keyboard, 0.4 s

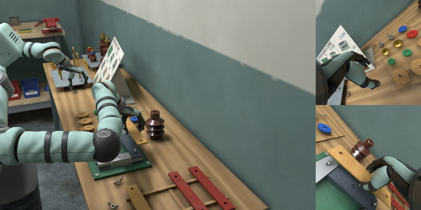R -105 601 1144, 2 100 0, 92 -2 38, 34, tips 12 16 104, 18 62 105, 3 63 105. L -378 542 1478, 0 100 0, -80 0 -59, 53, tips 13 -7 104, 17 -72 105, 3 -72 105. Base. Camera 1493, -1 40 92, 100 2 0

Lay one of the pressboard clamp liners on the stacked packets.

R> a1 f10 w3 x15
